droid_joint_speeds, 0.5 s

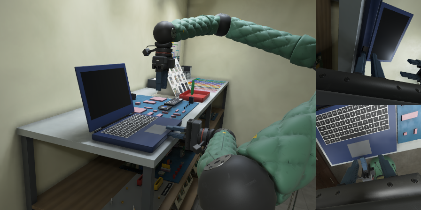R joints 108 17 -104 98 -74 79 -102, 727 109 192, 0 0 -100, 0 -100 0, 50. L joints 58 51 -97 132 -37 -86 9, 666 154 30, 100 0 0, 0 0 100, 14. Torso joints 603. Base. Camera 392 999 343, 35 -91 -23, -93 -37 6

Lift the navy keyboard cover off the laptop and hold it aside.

[0.00, 0.00, 0.00, 0.00, 0.00, 0.00, 0.00, 0.54, 0.07, -0.01, -0.07, -0.01, 0.01, -0.01, -0.25, 0.87, 0.000, 0.000, 0.000, 0.000]
